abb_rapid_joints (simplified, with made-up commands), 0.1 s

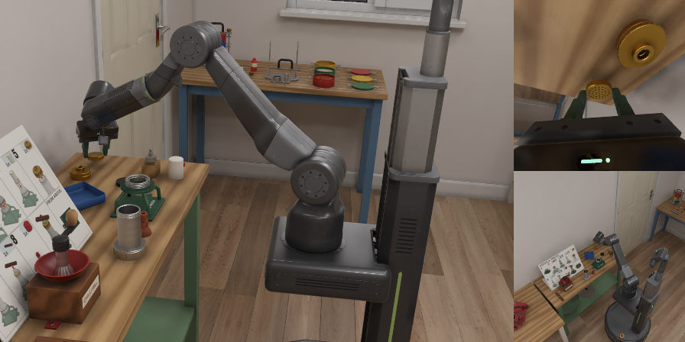R joints 12 55 63 -28 44 62, 727 -273 45, 26 -39 -88, 84 55 0, 48. Torso joints 367. Base. Camera 89 1390 737, 8 -92 -39, -99 -11 5
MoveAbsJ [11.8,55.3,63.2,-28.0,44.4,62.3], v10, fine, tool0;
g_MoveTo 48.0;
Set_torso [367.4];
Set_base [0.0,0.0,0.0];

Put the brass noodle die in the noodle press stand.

MoveAbsJ [10.5,49.0,67.8,-25.1,44.9,55.8], v300, fine, tool0;
g_MoveTo 38.1;
Set_base [0.0,-0.1,0.0];
